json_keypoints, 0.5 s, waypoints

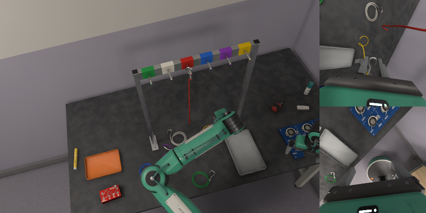R 573 74 225, 0 0 -100, 0 -100 0, 110. L 615 452 241, 45 33 -83, 59 59 55, 28. Camera -51 358 1365, 48 28 -83, 37 -92 -10
{"right": {"points": [573.3, 74.0, 344.7, 573.0, 138.8, 224.6, 572.9, 8.8, 224.8]}, "left": {"points": [561.5, 412.5, 340.6, 629.1, 466.5, 254.0, 600.8, 438.4, 227.6]}}

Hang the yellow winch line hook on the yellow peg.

{"right": {"points": [573.4, 73.8, 344.5, 573.3, 138.8, 224.5, 573.2, 8.8, 224.6]}, "left": {"points": [537.8, 367.7, 426.3, 621.0, 423.4, 359.4, 607.2, 422.5, 344.6]}}
